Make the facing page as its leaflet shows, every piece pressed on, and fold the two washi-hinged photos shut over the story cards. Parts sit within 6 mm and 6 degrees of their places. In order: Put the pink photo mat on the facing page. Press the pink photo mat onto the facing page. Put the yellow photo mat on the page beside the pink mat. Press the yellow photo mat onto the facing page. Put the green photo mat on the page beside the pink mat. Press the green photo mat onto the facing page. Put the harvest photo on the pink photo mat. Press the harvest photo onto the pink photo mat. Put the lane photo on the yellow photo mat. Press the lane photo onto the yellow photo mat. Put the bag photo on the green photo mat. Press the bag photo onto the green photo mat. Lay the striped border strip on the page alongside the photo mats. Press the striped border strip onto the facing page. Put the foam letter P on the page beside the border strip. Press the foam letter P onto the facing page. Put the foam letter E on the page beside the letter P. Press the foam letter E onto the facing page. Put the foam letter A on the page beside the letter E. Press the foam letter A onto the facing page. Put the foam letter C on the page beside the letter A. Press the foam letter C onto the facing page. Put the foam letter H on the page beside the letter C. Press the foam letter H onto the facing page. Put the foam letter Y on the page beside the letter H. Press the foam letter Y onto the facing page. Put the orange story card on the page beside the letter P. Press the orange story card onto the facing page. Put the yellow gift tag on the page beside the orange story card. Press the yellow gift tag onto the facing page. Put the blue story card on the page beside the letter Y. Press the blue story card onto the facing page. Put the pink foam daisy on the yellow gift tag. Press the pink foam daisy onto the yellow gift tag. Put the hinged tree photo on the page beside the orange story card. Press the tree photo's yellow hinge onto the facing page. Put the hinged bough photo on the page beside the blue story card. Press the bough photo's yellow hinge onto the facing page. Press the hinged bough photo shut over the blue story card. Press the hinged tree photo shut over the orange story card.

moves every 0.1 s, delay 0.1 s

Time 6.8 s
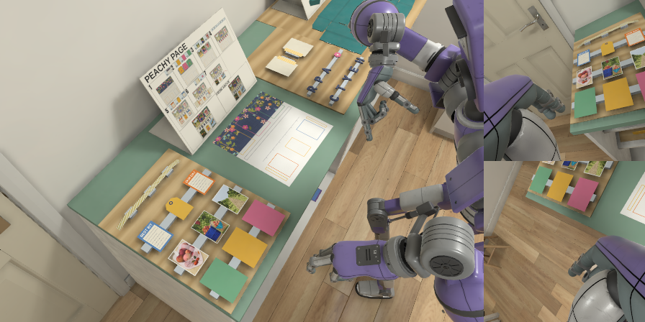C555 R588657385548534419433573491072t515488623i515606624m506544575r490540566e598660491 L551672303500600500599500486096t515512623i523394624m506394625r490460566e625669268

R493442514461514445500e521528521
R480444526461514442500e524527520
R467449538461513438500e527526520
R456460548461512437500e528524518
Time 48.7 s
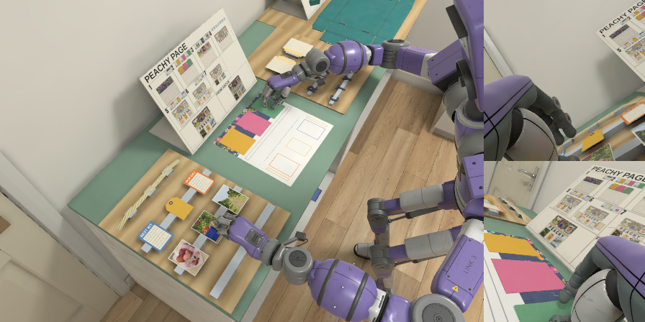C555 R526732471464589472411459483007t515532624i515563626m506544575r490540566e636703507 L490718346440571538560571463020t515471624i524436626m507436625r490460566e597690284

Rt500496501
R500502500t499496501 L499502500501499500500
R500497500 L499510500504498499500
R501492499t499495501 L498520500507497497500
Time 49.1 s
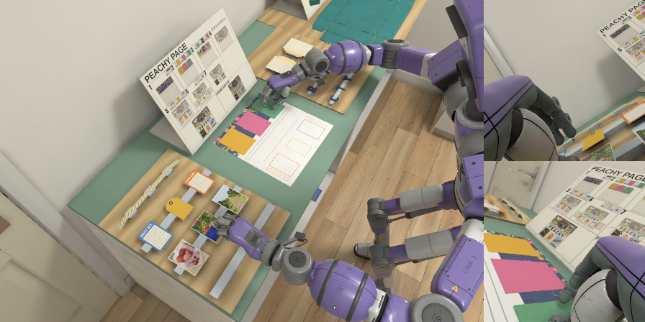C555 R526732471464589472410459483007t516531624i515563626m506544575r490540566e636703507 L490719346440571538561571464020t515471624i524436626m507436625r490460566e597691284

R507493494t499497501 L498523500509498496500
R514498490t500501500 L497521499509499496500
R512506492 L497515500
R505510497 L497508501502500499500
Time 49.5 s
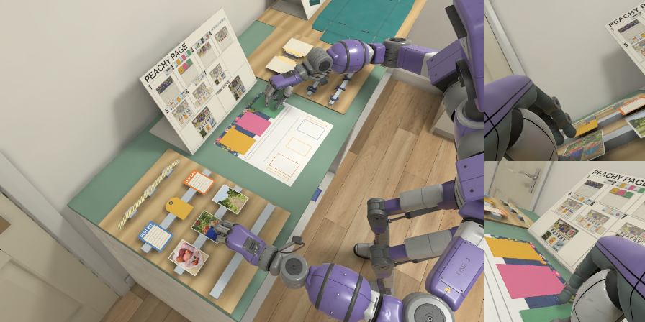C555 R529730469465589472410459483011t515527625i515563626m506544575r490540566e638702508 L489727346442569544565571473020t515471624i524436626m507436625r490460566e599701288

L497503502
R500503500 L497501502
R500495500 L496500503
R498487500 L495499503t500498500i500502500m500502500
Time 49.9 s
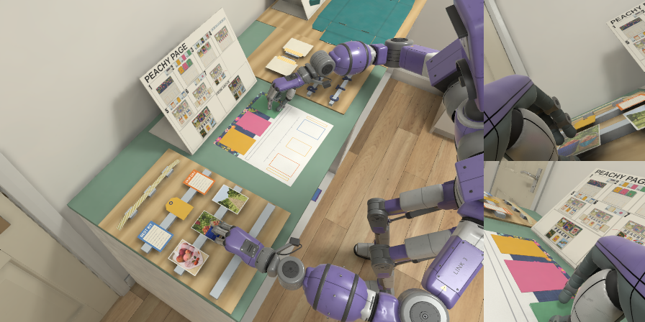C555 R530732468464589472411459483008t515531624i515563626m506544575r490540566e640702508 L488729346443569545566571475020t515471624i524436626m507436625r490460566e598703290

R490479501 L496499503497500501500t500496499i499503499r500500499
R481477503 L496499504495500503500t500496499r500500497
R474482504 L497499504493500504500t500497500i500505500m500504500r500500501
R472488504 L498500504492500503500i500503501m500504501r500500501
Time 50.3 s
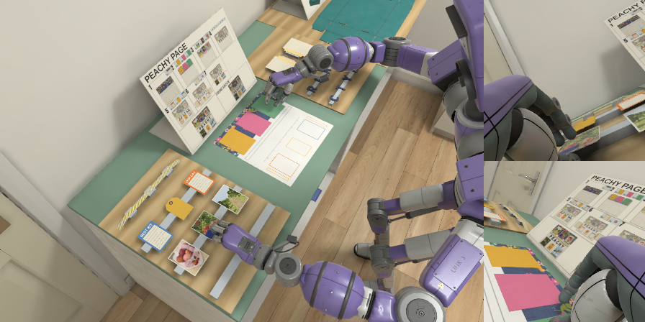C555 R526724469465589472410459483009t515529625i515563626m506544575r490540566e635701507 L486729348442569543564572472014t515468624i523439625m507437625r490460565e596702291

R482494502 L498499502493499503500t500498501i500504500m500505500
L498499502495500502500t500497501i500505500m500505500
R500500500 L499500502497500501500t500496500i500505500m500506500
L499498501t500494500i500505500m500505500
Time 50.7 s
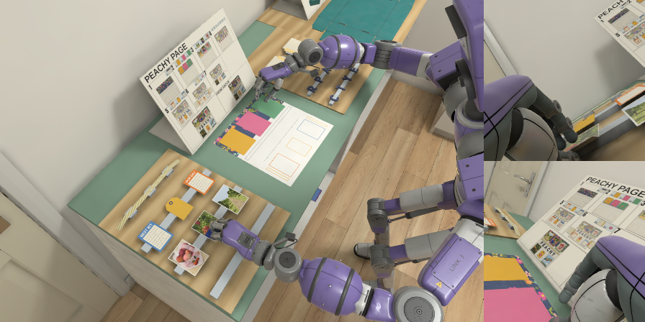C555 R518721470465589472410459483009t515529625i515563626m506544575r490540566e628701504 L485729349439570536561571465007t515466625i524443625m507443625r490460566e595700291

L500494501t500494500i500505500m500505500
L499488501t500495500
L498481501t500497499i499502499m500502499
L498476503t500495498i499502499m499503498r500500498
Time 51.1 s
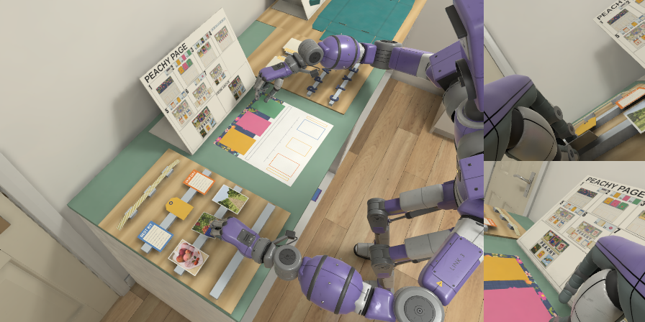C555 R518721469465589472410459483009t515529625i515563626m506544575r490540566e628702504 L485726349438571535561571465000t515462625i524448626m507448626r490460566e594698290

L499471510r500500497
L502470520500501500500i500499500r500500497
L506473535t501494498r500499498e486469503
L510480547500501500500r500499498e482473510
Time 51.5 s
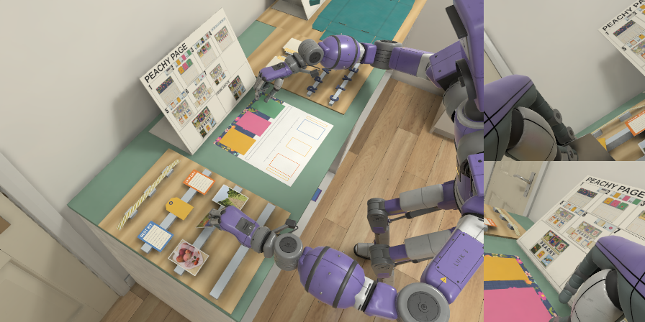C555 R518721469465589472410459483009t515529625i515563626m506544575r490540566e628701504 L484715353438570535561571465000t515462625i523451625m506448626r490460563e590687288

L512487553500501500500i501498500e481480515
L513491557i501498500
L514495557500502500500
L514498557
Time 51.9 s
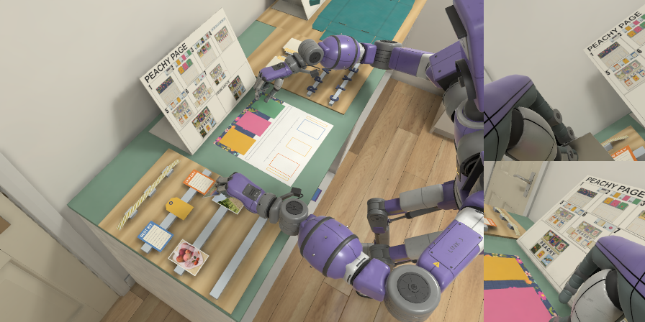C555 R518721469465589472410459483009t515529625i515563626m506544575r490540566e628702504 L489708375439570536560571464000t515462625i523451625m506448625r490459561e583678294

L515500557e480500530
L514501555500501500500e481499532
L515502557e482502535
L515504557500501500500e483506539
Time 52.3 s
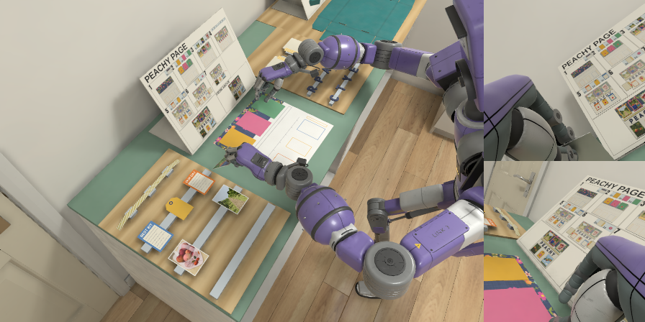C555 R518721469465589472410459483009t515529625i515563626m506544575r490540566e628701504 L495708399439570537560571463000t515462625i523451625m506448625r490459561e574678306

L516506556500501500500e485507541
L516506555500501500500e488507542
L516507554500501500500e490507545
L516508556500501500500
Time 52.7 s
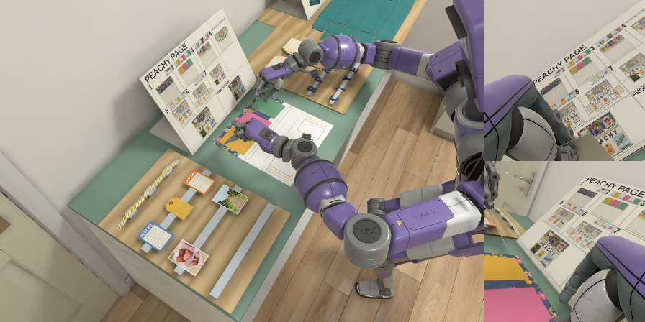C555 R518721470465589472410459483009t515529625i515563626m506544575r490540566e628702504 L500710419440570538559571462000t515462625i523451625m506448625r490459561e568681324

L517510555500501500500
L517510552500501500500e500511546
L516511542500501500500e502508539
L512509528e503507526
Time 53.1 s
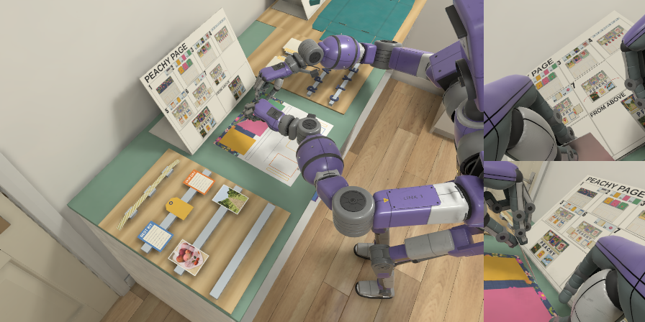C555 R518721469465589472410459483009t515529625i515563626m506544575r490540566e628702504 L508714446441571539559571461000t515462625i523451625m506448625r490459561e566685344

L507506515e502505514
hold
L500500500
hold
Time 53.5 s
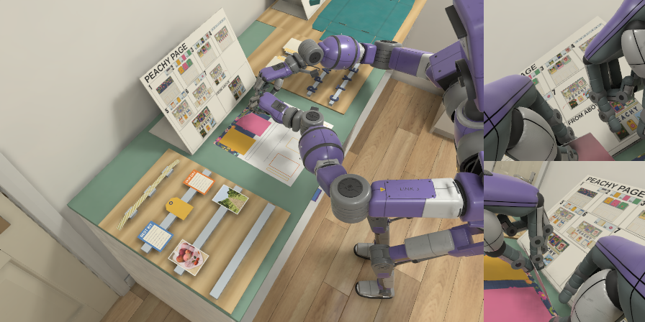C555 R518721469465589472410459483009t515529625i515563626m506544575r490540566e628702504 L511717453441571539559571461000t515462625i523451625m506448625r490459561e567687351

hold
hold
L503505498504498497500
R499500500 L507511497508496495500
R492501500 L508514496507497496500t500494498i501497500r500500499
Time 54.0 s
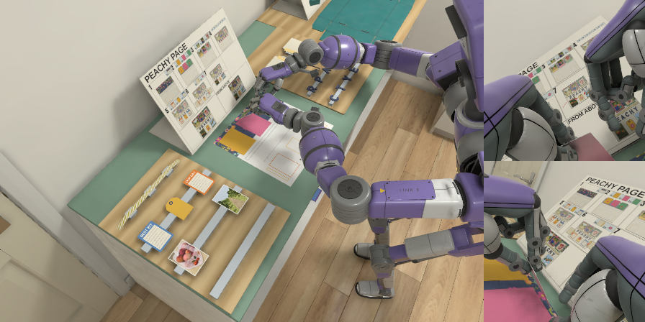C555 R518721470465589472410459483009t515529625i515563626m506544575r490540566e628702504 L512718453442571541561571464000t515462625i523451625m506448625r490459561e567688351

R485503498 L508513496
R479506494 L506512495
R475508489e476502486 L506513496
R474510485 L505511497
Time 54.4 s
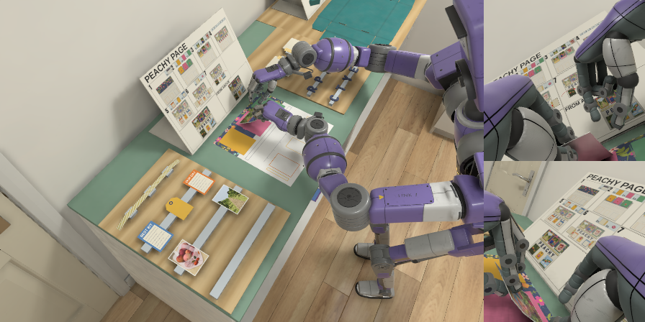C555 R512723468465589471410459483009t515529625i515563626m506544575r490540566e623703501 L515723451443570543563571469000t515462625i523450625m506448625r490459560e569694349

R477510485 L504511497
R482511486 L503510498e501502500
R488511489 L502509498e500500501
R494511494 L501507499e501502501
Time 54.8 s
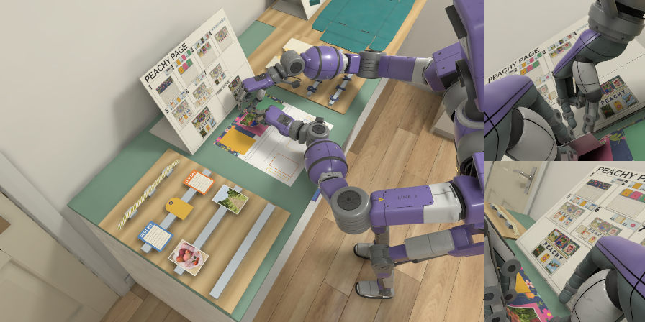C555 R503727462465589472410459483009t515529625i515563626m506544575r490540566e614704494 L517728450443570543563571469000t515462625i523450625m506448625r490459560e570697348

R498511498 L501506499e501503500
R500510500 Le501503500
R500508500
R500505500 L500500500
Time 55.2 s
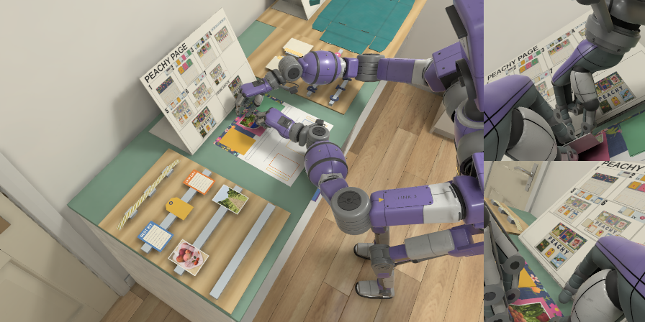C555 R502731461464589472411459483009t515530624i515563626m506544575r490540566e613706492 L517730450443570543563571469000t515462625i523450625m506448625r490459560e570698348

Lt500496499i501497501m500501499
Lt500499500i500499501m500501500
Lt500501500m500499500
Rt499497501 Lt500502500m500499500
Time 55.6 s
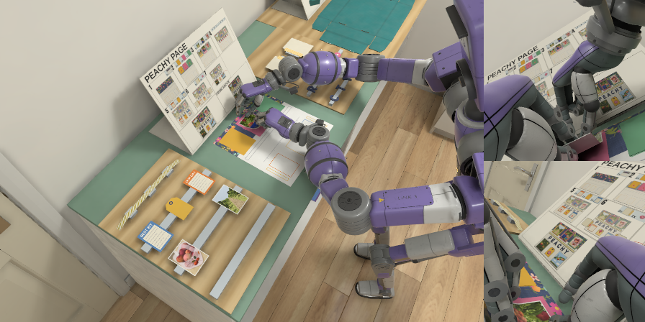C555 R502731461464589472411459483007t516531624i515563626m506544575r490540566e613706492 L517730450443570543563571469000t515462625i524449626m506448626r490459560e570698348

Lt500502500i500498500m500498500
Rt499496501 Lt500503500m500497500
Lt500506500i500493501m500493500r500500501
Rt499495501 Lt500508499i500490500m500493500r500501503
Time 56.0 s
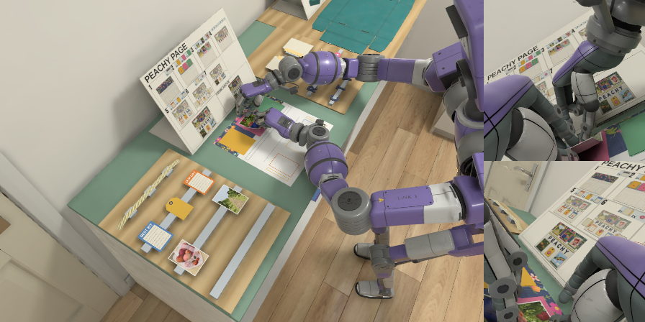C555 R502731461464589472411459483007t516532624i515563626m506544575r490540566e613706492 L517730450443570543563571469003t515465625i524447626m506445625r490459560e570698348

Lt500507499r500501504
Rt498494501 Lr500500504
Lt501503500i500499500m500499500
Rt497493501 L502499499
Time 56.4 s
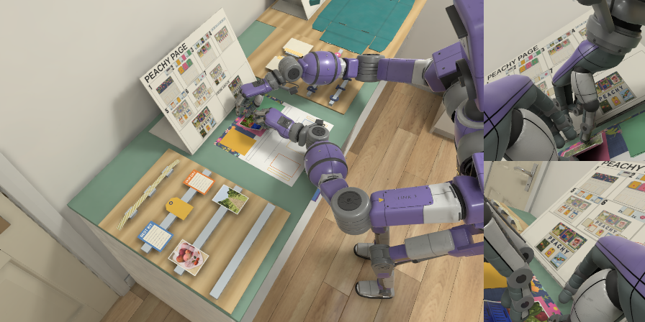C555 R502731461464589472411459483008t516531624i515563626m506544575r490540566e613706492 L517730450443570543563571469018t515472624i523438626m506439626r490460565e570698348

L504498498r500500501
Rt497493500 L506498496t500500501
Rt497493500 L508498494t500498501i500499500m500499500
L512495492t500497499i500500499m500500499
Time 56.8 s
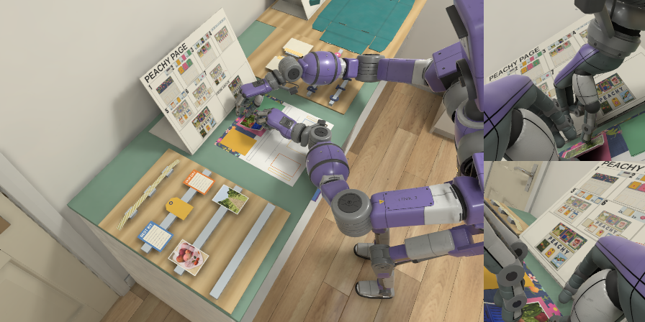C555 R502731460464589472411459483008t516530624i515563626m506544575r490540566e613706492 L519729449443570543563571469019t515473625i523439626m506439626r490459566e570698347

Rt497493501 L514492491t500496500i500499500m500499500
L509494493
Rt497493502
Rt497493502
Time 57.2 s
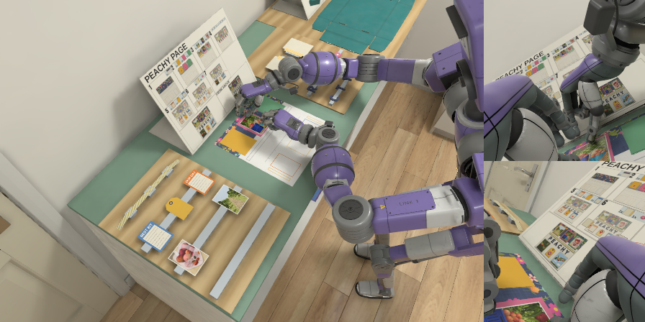C555 R502731460464589472411459483009t515530623i515563626m506544575r490540566e613706492 L524726446443570543563571469016t516469625i523438626m506438625r490459566e570698343

hold
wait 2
R498499498 L497491492499500500500t499502500i500498500m500498500e496490492
R497494495 L494483481e495484481
R503494491 L491481465499500500500e497483466
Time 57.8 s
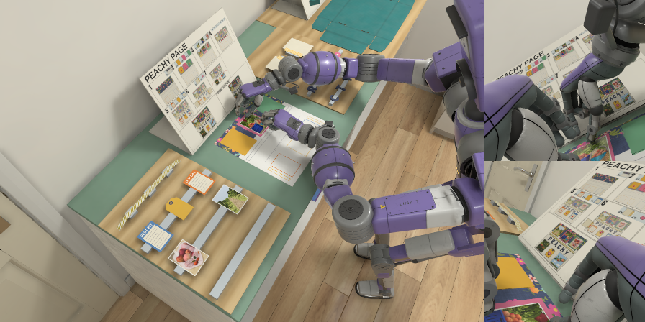C555 R501731460464589472411459483010t515528625i515563626m506544575r490540566e612706492 L523725445443570542563571468017t515469625i523437626m506437625r490459566e569697341

R511498489t500499500 L488484454499500501500e501485456
R510505493t502504500 L487488449498500501500e505486453
R504509498t502506499 L486491448e509486453
R500508500t502505499 L485493447499500501500e513487453
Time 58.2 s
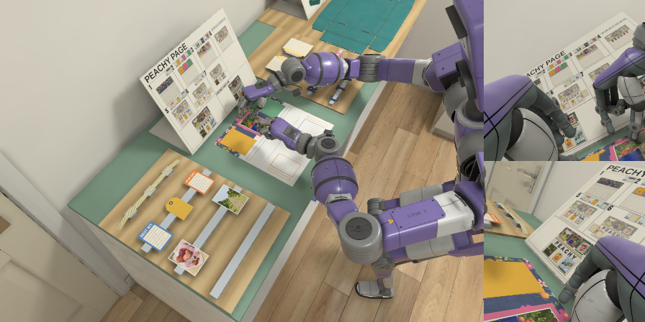C555 R504730457464589472410459483014t513525625i515563626m506544575r490540566e614707493 L519719427442570541563571467020t515471625i523436626m506436625r490459566e570690325

R500505500 L486496447498500501500e516488455
R500498500 L486497448e518489458
R501493499 L486497448499500500500e520490461
R506493495 L485498446499500501500e523491462
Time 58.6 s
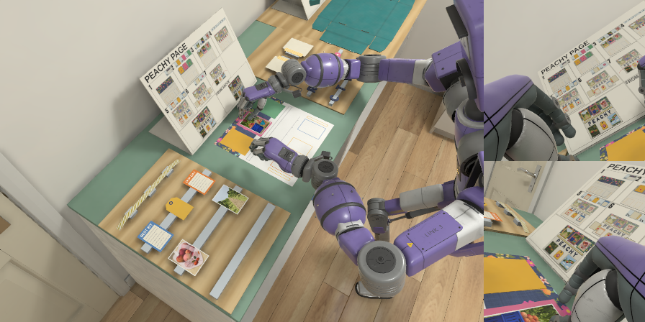C555 R504731457465589472410459483008t515531624i515563626m506544575r490540566e614707493 L513716405441571539562571465020t515471625i523436626m506436625r490459566e576685306

R512498492 L486499447498500501500e524492466
R510506493 L486501447498500501500e524493470
R504509497 L486503448
R500508499 L488506457499500501500
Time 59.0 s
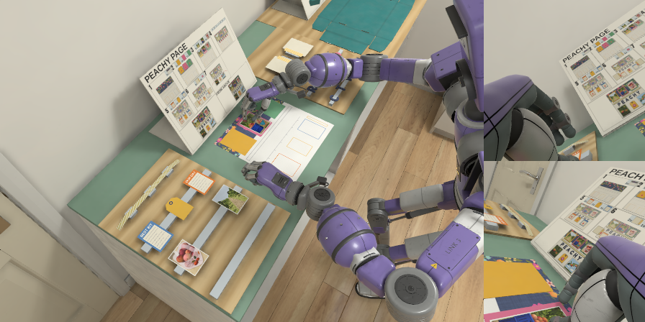C555 R508730454464589472410459483009t515530624i515563626m506544575r490540566e617708494 L507715382440571538561571464020t515471625i523436626m506436625r490459566e586681291

R500503500 L491507469
R500498500500500499500t500498501 L495506482499500500500
R499493500t500497501
R499492500
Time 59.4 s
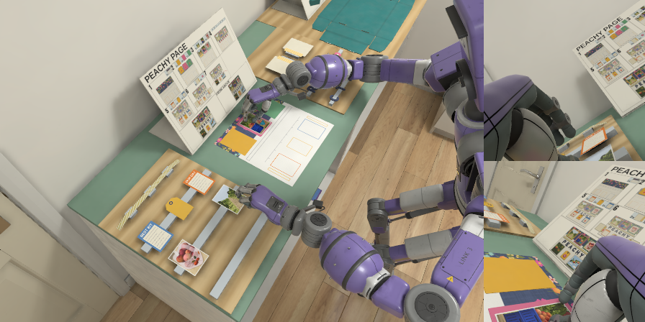C555 R508731454465589472410459483007t515531624i515563626m506544575r490540566e617708494 L504718368440571537560571463020t515471625i523436626m506436625r490459566e593682285

hold
hold
hold
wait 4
R507501495 L500511500505500498500
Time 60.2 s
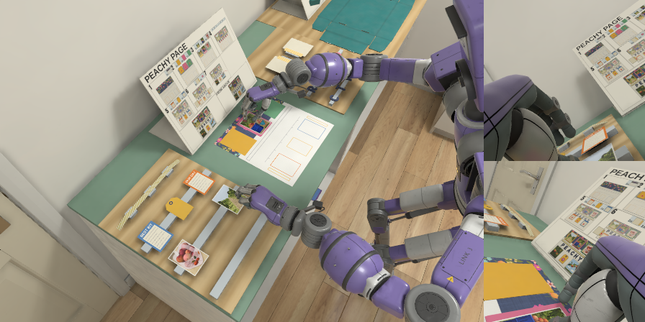C555 R508729454465589472410459483010t515529625i515563626m506544575r490540566e616708494 L504718368440571537560571463020t515471625i523436626m506436625r490459566e593682285

R513502491 L500522500509499496500
R511506493 L499526499510499495500
R504509498 L497520500508500496500
L497515500505500498500e501513505
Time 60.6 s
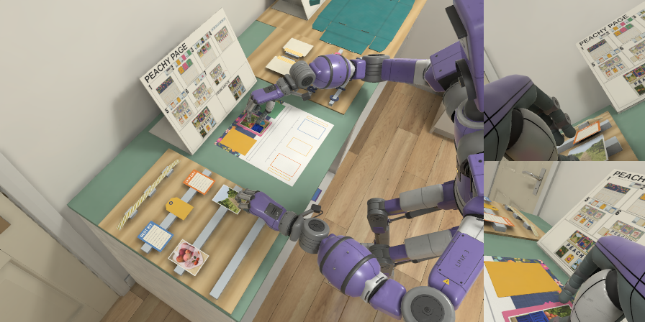C555 R511730452465589472410459483010t515529625i515563626m506544575r490540566e619709495 L503725368443569543564571470020t515471625i523436626m506436625r490459566e594689286

L497509501
R499499499 L497504502
R501494498 L497502502
R507493494 L496500502
